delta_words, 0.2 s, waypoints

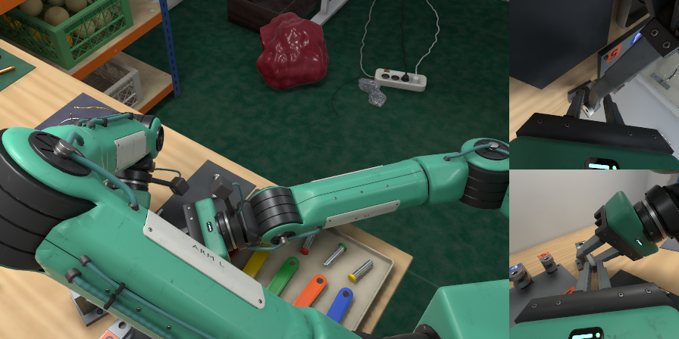R -168 690 405, -95 14 -27, -27 -1 96, 12. L -212 694 383, -11 52 -84, 47 -72 -51, 37. Camera 740, 0 77 64, 100 0 0

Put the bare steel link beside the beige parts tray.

R right 0 tipaway 0 close 3 L right 0 tipaway 0 close 37
